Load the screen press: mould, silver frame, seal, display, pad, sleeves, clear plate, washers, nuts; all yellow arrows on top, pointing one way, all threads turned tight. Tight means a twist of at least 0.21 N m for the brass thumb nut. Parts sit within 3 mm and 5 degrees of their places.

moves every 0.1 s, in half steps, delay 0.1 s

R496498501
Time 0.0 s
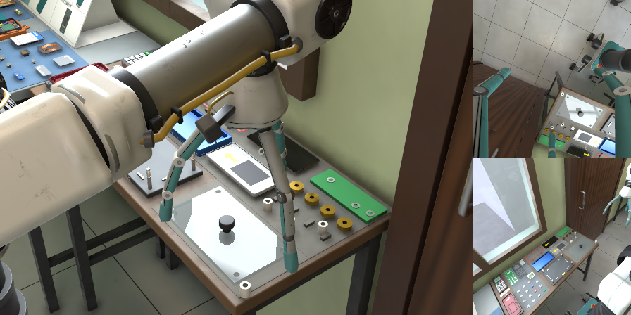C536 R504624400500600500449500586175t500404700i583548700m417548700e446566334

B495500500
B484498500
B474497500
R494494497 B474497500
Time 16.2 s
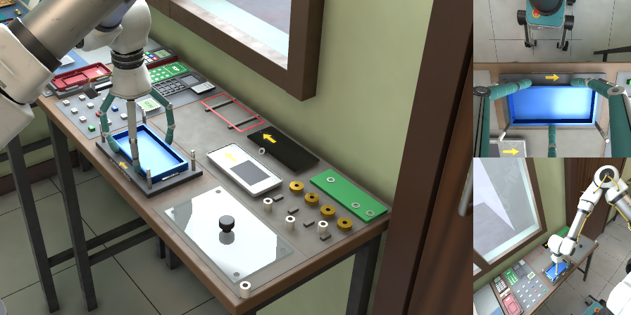C536 R452685516500600500489500599104t500447699i545522700m437536699e480552453

Rt500497500i502502500m499501500
Rt500493500i507505500m496503500
Rt500484500i514511500m492505500
Rt500480500i517513500m488507500
Ri514511500m489506500
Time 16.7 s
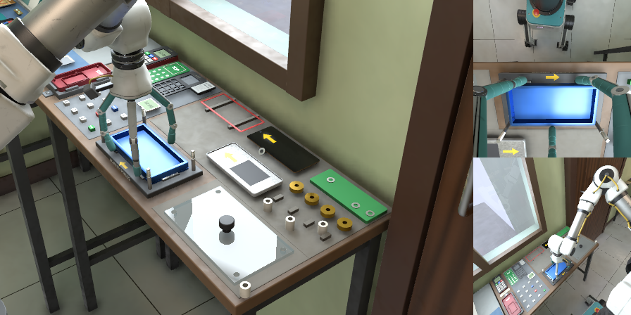C536 R452685516500600500489500599133t500430699i558532700m429541699e480552453

Rt500494500m495503500
Rm500499500
Rm503498500
Rm504498500
Rm504498500
Rm504498500
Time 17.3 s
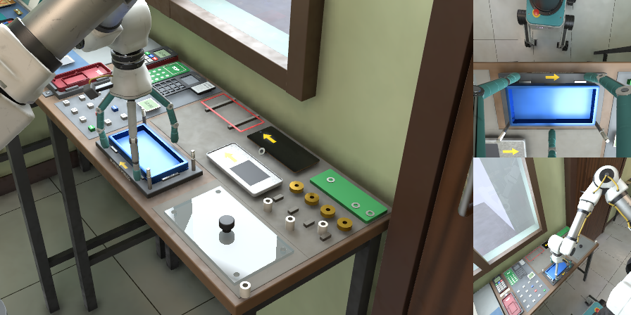C536 R452685516500600500489500599143t500424699i565538700m428541700e480552453

Rm503498500
Rm503498500
Rm503498500
Rm504498500
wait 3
R500486500
R506474500500504500500
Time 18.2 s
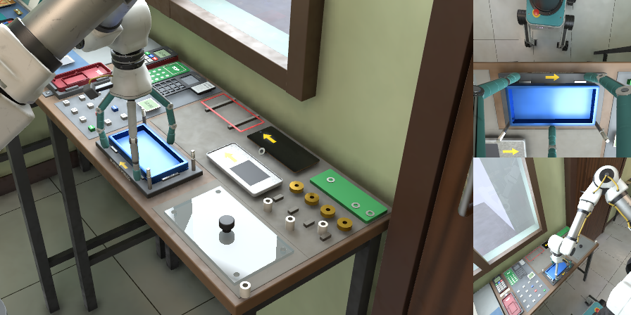C536 R452685516500600500489500599139t500424699i565538700m435538699e480552453

R527456501500510500500e503482469
R552446501500518500500t500503500i499499499m503498500e510482453
R588446503500528500500t500509500i494497499m507496500e518490445
R616452502500536500500t500513500i490495500m511494500e528504443
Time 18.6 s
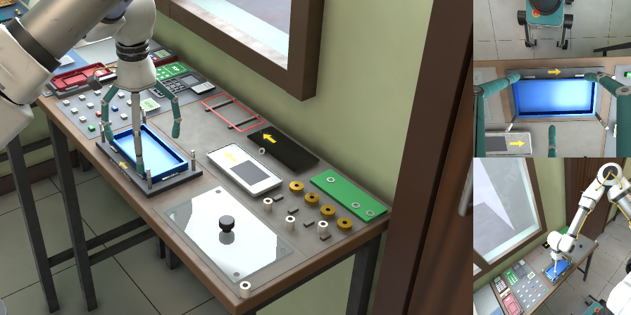C536 R457678517500600500495500600135t500426699i565537700m436537699e481549446

R637458504500544500500t500513500i489494500m511494500e530510448
R644464502499546499500t500511500i489493500m510494500e530516456
R646484501499546499500t500504500i495497500m505497500e528524472
R639508502499544499500t500509500i490494500m511493500e531538486
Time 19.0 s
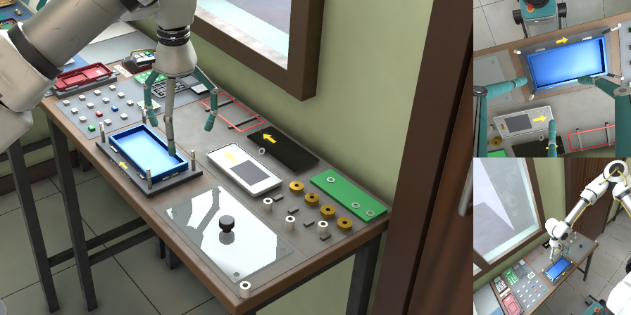C536 R479672517499600500519500598104t500442699i551529699m449529699e486551439

R617540501499538499500t500501500i498499500m501499500e542562491
R589562501500528497500t500506500i492496500m507496500e545574497
R554562500500518497500t500497500i503501500m496502500e538568501
R527548499t500498500e527550499
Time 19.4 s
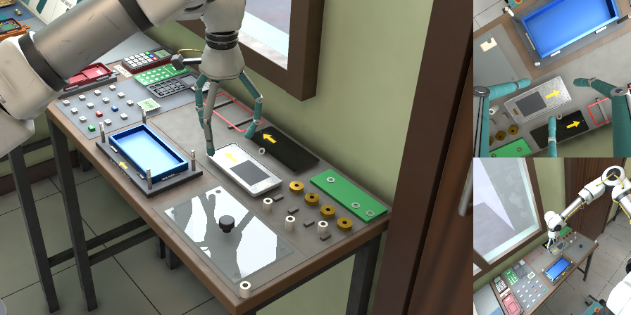C536 R497678517499600500538501593091t500447699i545526699m455526699e492561438

R508526500i504502500e516530499
Re508516497
hold
hold
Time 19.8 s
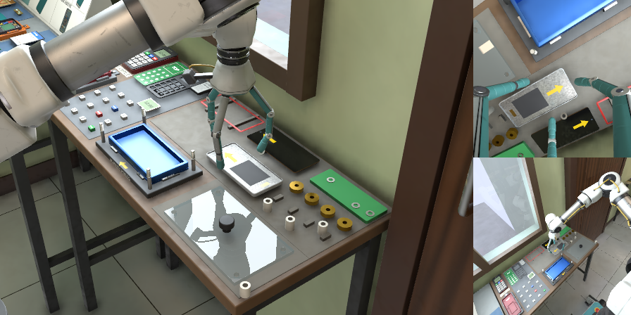C536 R500683517500600500540500592099t500444699i548528699m452528699e494564438

hold
R496506501
R496512501
R496518501
R497520500e514528494
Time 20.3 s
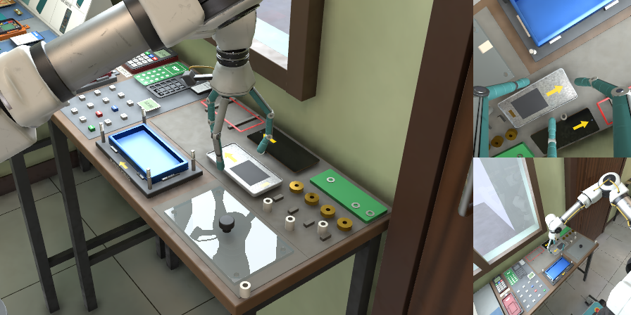C536 R500684517500600500540500592099t500444699i548528699m452528699e494565438

R497518500e517534494
R497516500e518536490
hold
hold
